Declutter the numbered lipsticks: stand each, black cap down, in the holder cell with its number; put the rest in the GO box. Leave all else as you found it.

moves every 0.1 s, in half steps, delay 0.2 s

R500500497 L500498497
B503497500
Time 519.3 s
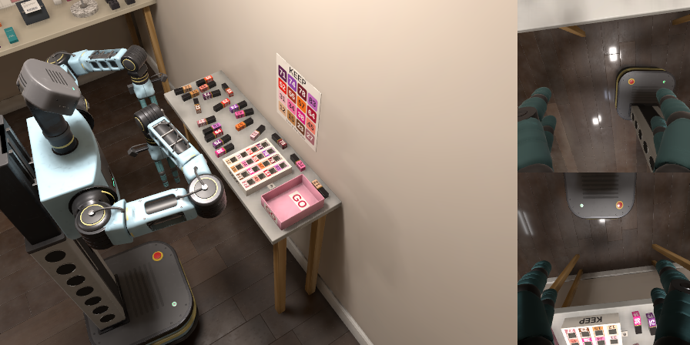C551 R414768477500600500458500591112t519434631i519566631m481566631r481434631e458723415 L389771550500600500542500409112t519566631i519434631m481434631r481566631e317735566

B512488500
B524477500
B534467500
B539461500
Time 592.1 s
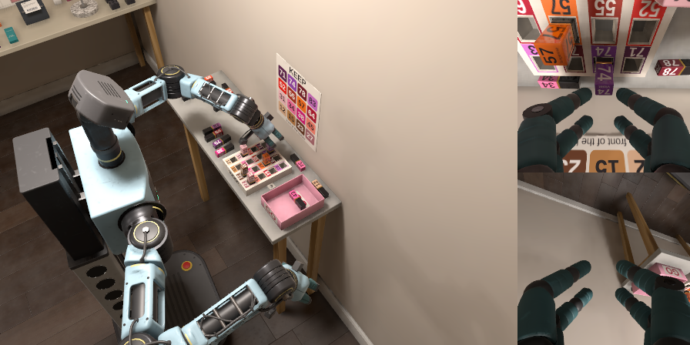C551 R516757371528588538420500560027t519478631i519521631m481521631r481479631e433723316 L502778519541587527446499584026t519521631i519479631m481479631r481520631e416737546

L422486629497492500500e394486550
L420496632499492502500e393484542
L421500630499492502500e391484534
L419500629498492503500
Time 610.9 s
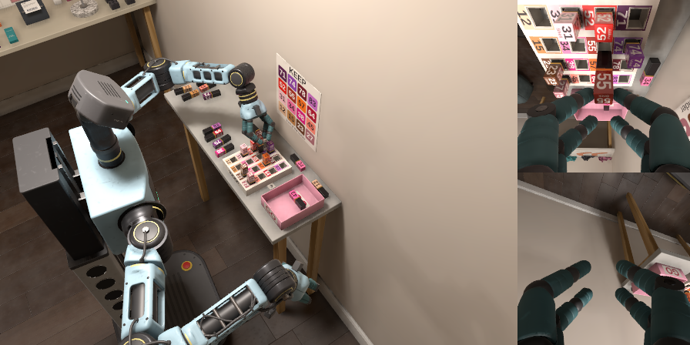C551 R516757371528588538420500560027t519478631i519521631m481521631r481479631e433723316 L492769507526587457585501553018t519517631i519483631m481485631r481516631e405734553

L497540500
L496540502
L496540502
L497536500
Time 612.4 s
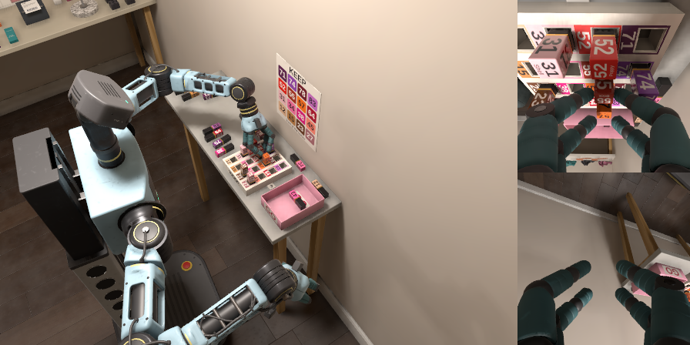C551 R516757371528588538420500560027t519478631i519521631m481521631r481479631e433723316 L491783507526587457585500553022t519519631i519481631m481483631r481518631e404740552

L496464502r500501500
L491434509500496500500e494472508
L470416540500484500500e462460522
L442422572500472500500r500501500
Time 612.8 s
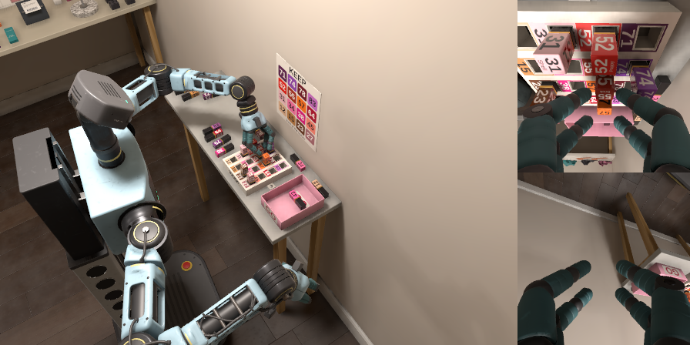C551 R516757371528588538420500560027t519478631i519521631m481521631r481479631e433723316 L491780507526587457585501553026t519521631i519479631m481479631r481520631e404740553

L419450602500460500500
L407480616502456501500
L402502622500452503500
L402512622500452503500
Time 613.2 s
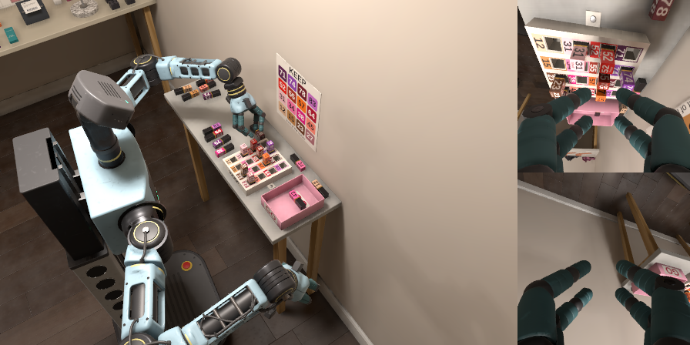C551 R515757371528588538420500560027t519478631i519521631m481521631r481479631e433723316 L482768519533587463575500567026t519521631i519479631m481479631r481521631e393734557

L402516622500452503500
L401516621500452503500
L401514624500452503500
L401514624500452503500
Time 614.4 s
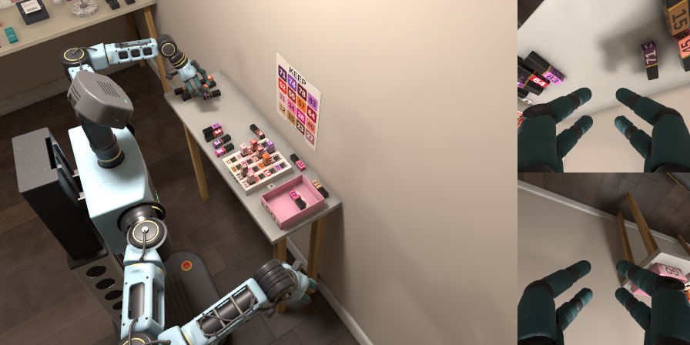C551 R515757371528588538420500560027t519478631i519521631m481521631r481479631e434723316 L433775583547588500498501600026t519521631i519479631m481479631r481521631e340719549

L402524619500452503500
L409538612502456504500
L434556581502468504500
L463566542502482501500
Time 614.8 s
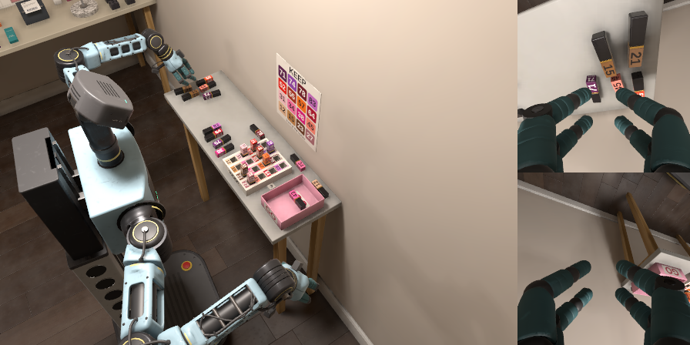C551 R515757371528588538420500560027t519478631i519521631m481521631r481479631e434723316 L416778604544589512470502596026t519521631i519479631m481479631r481521631e336718546

L488552514502492501500
L499528502
hold
hold
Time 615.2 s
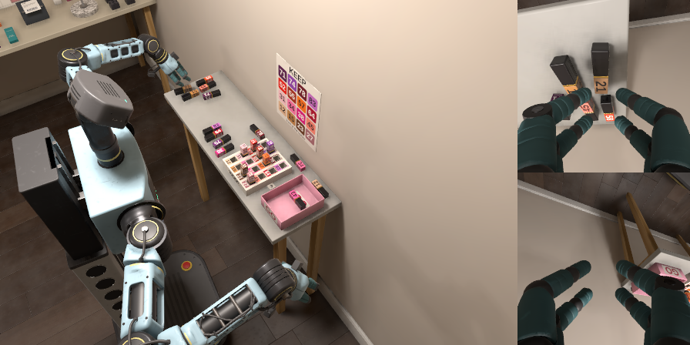C551 R515757372528588537420500560027t519478631i519521631m481521631r481479631e434723316 L410788612542589518460501592026t519521631i519479631m481479631r481521631e337719547

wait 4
L501500498
hold
hold
L500498497
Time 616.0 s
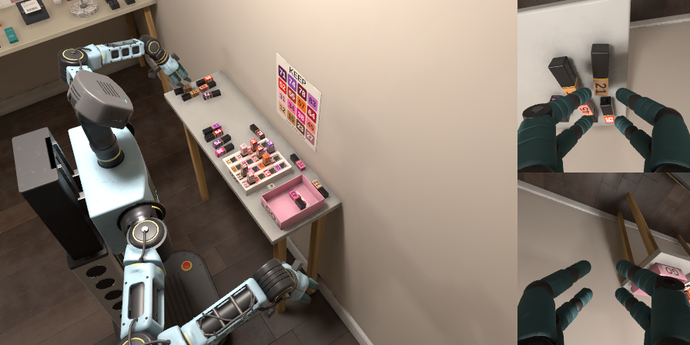C551 R515757371528588537420500560027t519478631i519521631m481521631r481479631e434723316 L410789612541589518460500591026t519521631i519479631m481479631r481521631e338719548

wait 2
L501516496
L503534495
L503548495
L502548497
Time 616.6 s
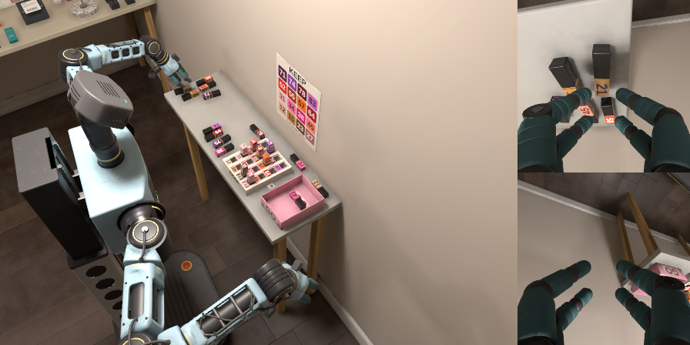C551 R515757371528588537420500560027t519478631i519521631m481521631r481479631e434723316 L410790612541589518460500591026t519521631i519479631m481479631r481521631e338719548

L500534497
hold
hold
hold
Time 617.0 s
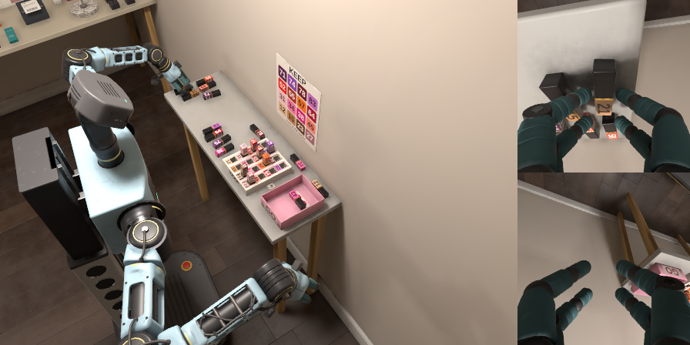C551 R515757372528588537420500560027t519478631i519521631m481521631r481479631e434723316 L411797611541589518460500591026t519521631i519479631m481479631r481521631e340720549

Lt500496500i500505500m500505500r500496500
hold
Lt500496500i500505500m500505500r500496500
Lt500499500m500502500r500499500
Lt500497499i500505498m500504499r500496499
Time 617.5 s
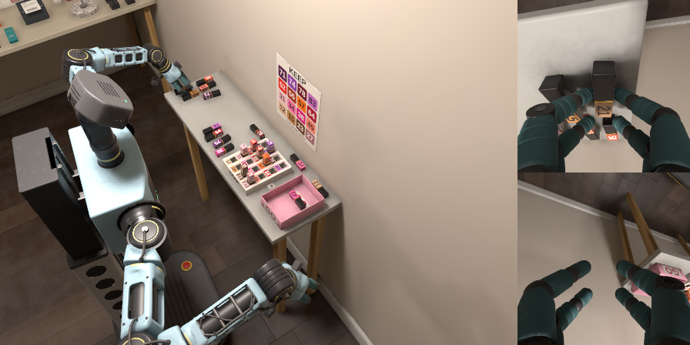C551 R515757371528588537420500560027t519478631i519521631m481521631r481479631e434723316 L411798611541589518460500591019t519518631i519482631m481483631r481518631e340720549

hold
L500492500t500496499i500505498m500504499r500496499
L501464496
L505432489501504498500
L527410458501512498500
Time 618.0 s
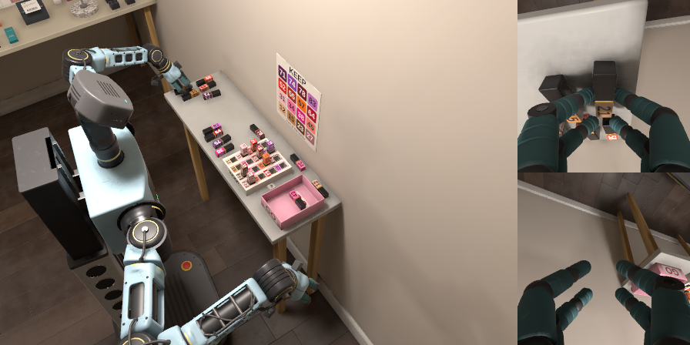C551 R515757371528588537420500560027t519478631i519521631m481521631r481479631e434723316 L411798611541589518460500591017t519517631i519484631m481486630r481515630e340720549

L549410422500520500500t500497499
L572430390500528500500
L585456372500534500500
L591476363500538500500
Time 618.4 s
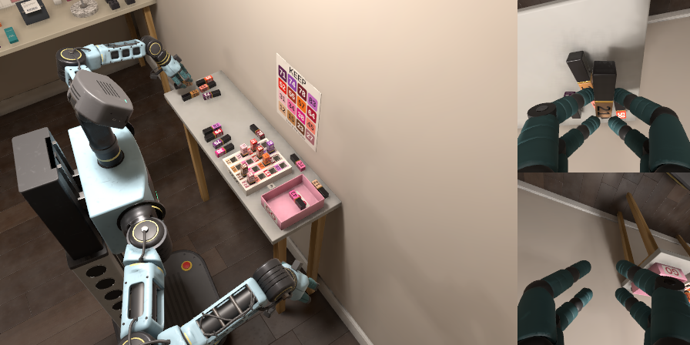C551 R515757372528588537420500560027t519478631i519521631m481521631r481479631e434723316 L414785606543589516464500593017t519516631i519484631m481488630r481513630e336717546

L593486360498538499500
L594488358498538499500
L593490357498538499500
L593490357498538499500
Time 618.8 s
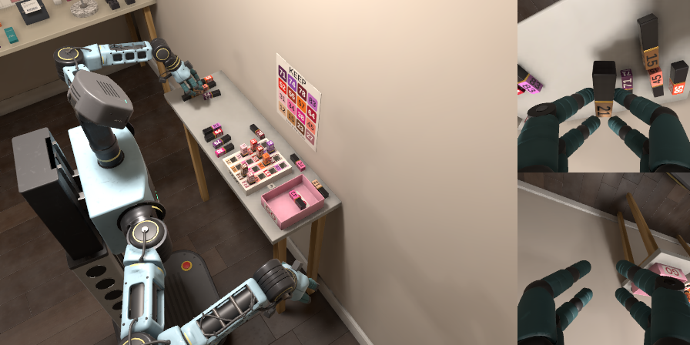C551 R515757371528588537420500560027t519478631i519521631m481521631r481479631e434723316 L429779584545589508484499599017t519516631i519484631m481488630r481513630e337717547

L591490356498538499500
L591488359498538499500
L591488359498538499500
L591488359498538499500
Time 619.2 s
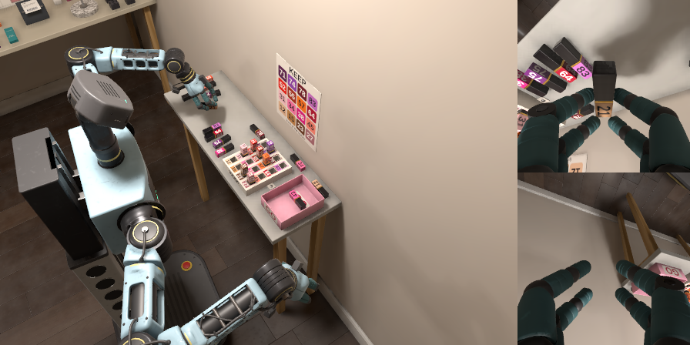C551 R515757371528588537420500560027t519478631i519521631m481521631r481479631e434723316 L445777560545589498505499600017t519516631i519484631m481488630r481513630e345720552

L590488358498538499500e623546530
L590486358498538499500e636544519
L589486359501538498500e644538508
L589488359501538498500e648534494
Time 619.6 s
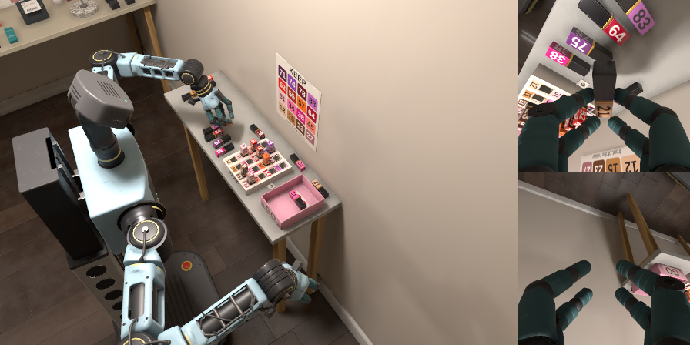C551 R515757371528588537420500560027t519478631i519521631m481521631r481479631e434723316 L461776535543589488527500596017t519516631i519484631m481488630r481513630e363729558

L589488359500538500500
L589488359498536499500
L590488361498536499500
L590488361500536497500
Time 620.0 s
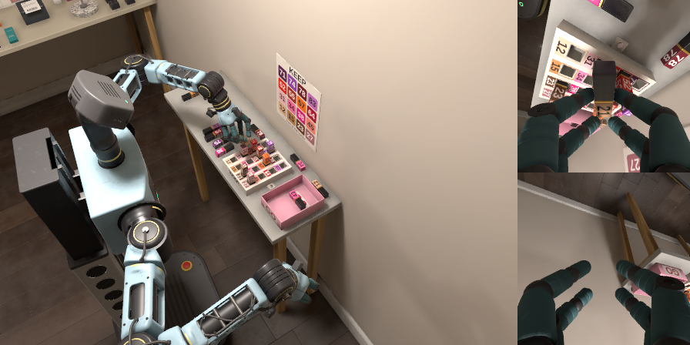C551 R516757371528588537420500560027t519478631i519521631m481521631r481479631e434723316 L477774511539590479548499588017t519516631i519484631m481488630r481513630e388735558

L589488359500538497500
L589488359500538497500
L587490361498538499500
L586504363498536499500e607492385
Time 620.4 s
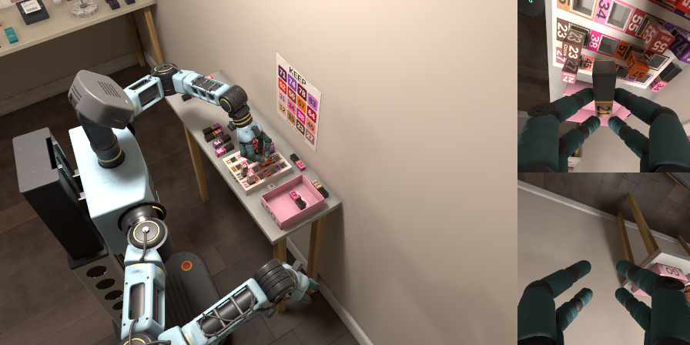C551 R516757371528588537420500560027t519478631i519521631m481521631r481479631e433723316 L492772487534590471566500575016t519516631i519484631m481488630r481513630e414737548

L582522372498534499500e590494382
L563546403500526497500
L540560440500516497500
L517548475
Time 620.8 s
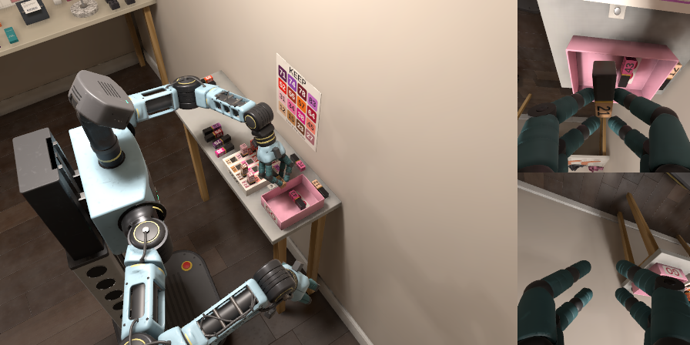C551 R516757371528588537420500560027t519478631i519521631m481521631r481479631e433723316 L507772463526590464581501559016t519516631i519484631m481488630r481513630e433736529

L505528496
hold
hold
hold
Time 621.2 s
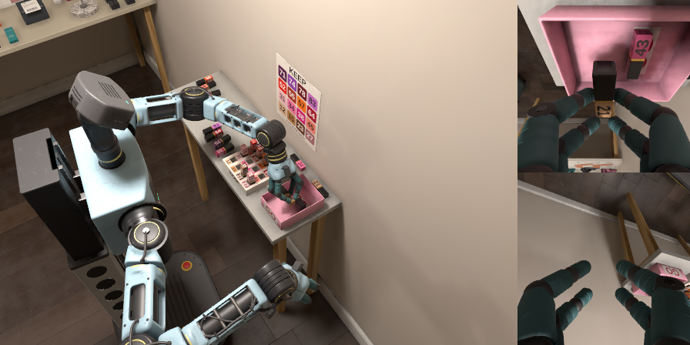C551 R516757371528588537420500560027t519478631i519521631m481521631r481479631e433723316 L513780455523590462585500552016t519516631i519484631m481488630r481513630e438739520

L499498502
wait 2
L498498503
hold
L496498502
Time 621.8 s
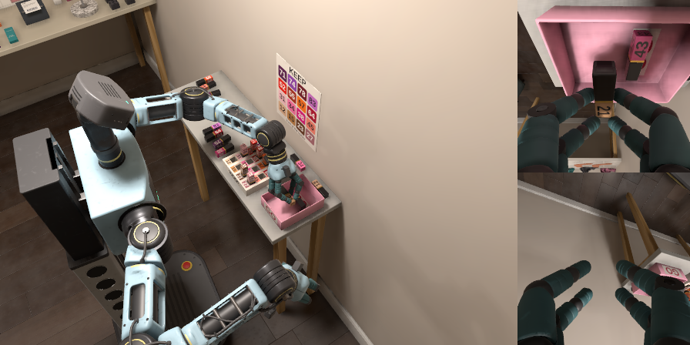C551 R516757371528588538420500560027t519478631i519521631m481521631r481479631e433723316 L513780455524589462585500553016t519516631i519484631m481488630r481513630e437739520

L496498502
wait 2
L499520502498500499500
L500542503
L500564503
L499572502
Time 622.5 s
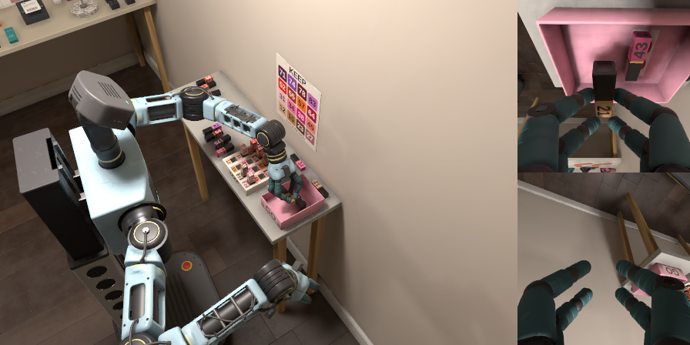C551 R516757371528588538420500560027t519478631i519521631m481521631r481479631e433723316 L513781455524589462585500553016t519516631i519484631m481488630r481513630e437739521

L497564500
L497552500
L496532502
hold
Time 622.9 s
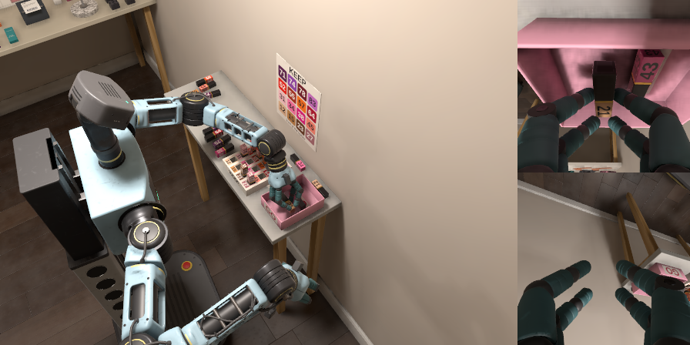C551 R516757371528588538420500560027t519478631i519521631m481521631r481479631e433723316 L513792456524589461585500553016t519516631i519484631m481488630r481513630e436745520

hold
hold
hold
Lt500498500i500502500
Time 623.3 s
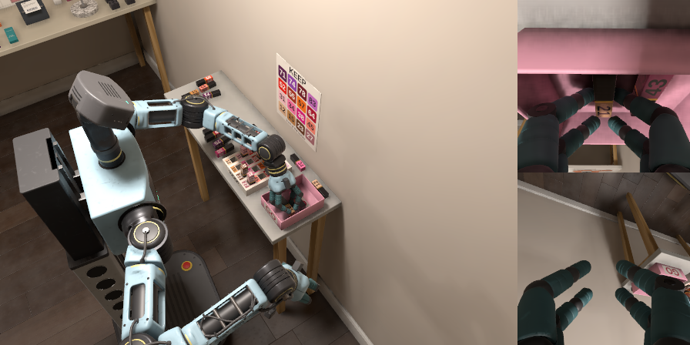C551 R516757371528588538420500560027t519478631i519521631m481521631r481479631e433723316 L513797456524589461585500553016t519516631i519484631m481488630r481513630e436747519

Lt500499500i500499500
Lt500502500i500498500m500498500r500502500
Lt500504500i500496500m500495500r500505500
Lt500504500
Li500498500m500494501r500504501
hold
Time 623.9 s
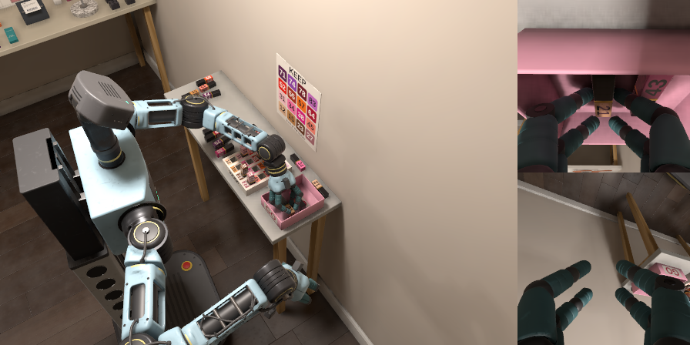C551 R516757371528588538420500560027t519478631i519521631m481521631r481479631e433723316 L513797456524589461585500553021t519518631i519481631m481487630r481515630e436747519

hold
L499498502r500501500
L499496502m500499500
L497480500
L497450500
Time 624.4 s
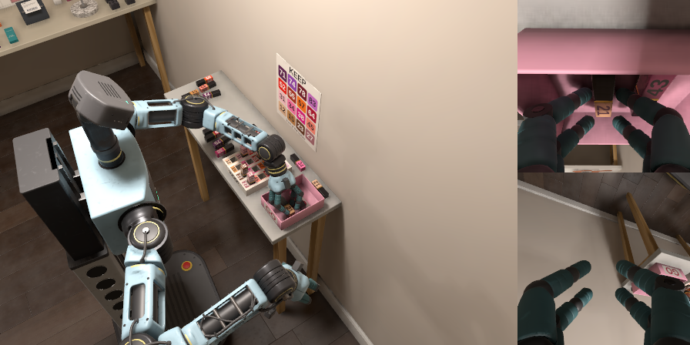C551 R516757371528588538420500560027t519478631i519521631m481521631r481479631e433723316 L513797456524589461585500553025t519521631i519479631m481481631r481519631e436747519

L489414512500492500500m500499500r500501500e501458523
L474386533500480500500r500502500
L454388563500462500500m500499500
L431412596500444500500m500499500
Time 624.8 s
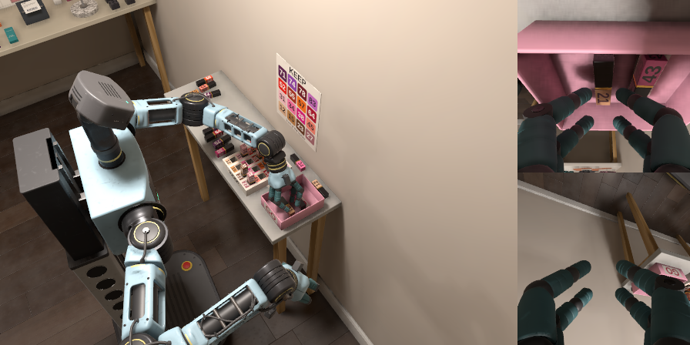C551 R516757371528588538420500560027t519478631i519521631m481521631r481479631e433723316 L513790456525589462584500554025t519521631i519479631m481480631r481519630e436744521

L416446617499428502500
L407474630499422502500r500500501
L404490633499418502500
L403496632499418502500
